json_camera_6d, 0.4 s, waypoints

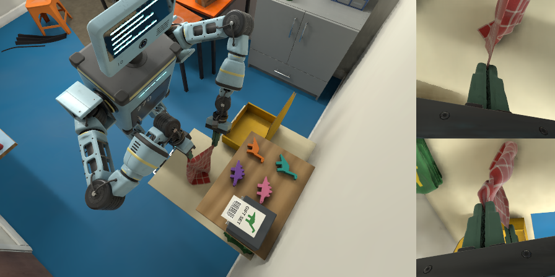R -77 69 962, 30 55 78, -71 -41 57, 2. L 32 23 1126, -16 88 45, -85 -36 38, 2. Base. Camera 1936, -3 -46 -89
{"right": {"position": [-0.077, 0.069, 0.962], "rotation": [-0.631, 0.727, -0.268, -0.714, -0.411, 0.566], "gripper": 0.002}, "left": {"position": [0.032, 0.023, 1.126], "rotation": [-0.495, 0.322, -0.807, -0.854, -0.355, 0.381], "gripper": 0.002}, "base": [0.000, 0.000, 0.000]}

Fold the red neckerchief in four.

{"right": {"position": [-0.093, 0.074, 0.964], "rotation": [-0.629, 0.728, -0.272, -0.717, -0.409, 0.564], "gripper": 0.000}, "left": {"position": [0.021, 0.006, 1.113], "rotation": [-0.541, 0.406, -0.737, -0.834, -0.370, 0.408], "gripper": 0.002}, "base": [0.000, 0.000, 0.000]}
